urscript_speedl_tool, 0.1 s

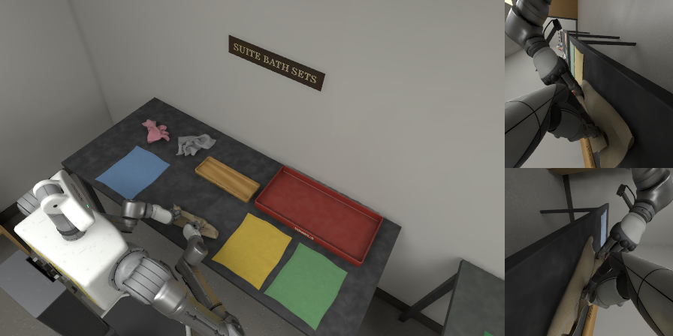R -162 1383 771, 43 61 66, -83 0 55, 0, tips 19 53 133, 17 69 135, 7 49 68, -11 46 60. L -281 1383 846, 45 61 65, -83 1 56, 0, tips 17 -43 136, 18 -57 136, 7 -48 68, -11 -47 60. Base. Camera 1433, 4 77 64, 100 -6 0

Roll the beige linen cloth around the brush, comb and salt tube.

speedl(in_tool([0.000, 0.000, 0.000, 0.00, 0.00, 0.00]), a=5) # right
rq_move(255) # right
set_thumb([0.000, 0.000, 0.000]) # right
set_index([0.000, 0.000, 0.000]) # right
set_middle([0.000, 0.000, 0.000]) # right
set_ring([0.000, 0.000, 0.000]) # right
speedl(in_tool([0.000, 0.000, 0.000, 0.00, 0.00, 0.00]), a=5) # left
rq_move(255) # left
set_thumb([0.000, 0.000, 0.000]) # left
set_index([0.000, 0.000, 0.000]) # left
set_middle([0.000, 0.000, 0.000]) # left
set_ring([0.000, 0.000, 0.000]) # left
set_base([0.000, 0.000, 0.00])
